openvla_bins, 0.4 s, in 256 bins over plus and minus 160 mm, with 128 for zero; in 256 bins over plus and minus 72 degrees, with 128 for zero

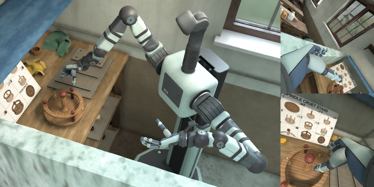R -382 -70 1877, -35 86 37, -79 -49 37, 47, tips 12 -1 105, 12 80 105, 5 36 62, -8 34 55. L 41 145 1413, -79 -55 28, 62 -68 39, 81, tips 13 10 103, 18 -89 104, 3 -89 105, -11 -90 102. Base. Camera 1553, 9 -69 -72

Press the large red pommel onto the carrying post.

152 93 131 130 129 127 173 128 127 128 128 130 128 128 128 128 128 128 128 128 128 128 128 128 128 255 128 128 128 128 128 128 128 128 128 128 128 128 128 128 128
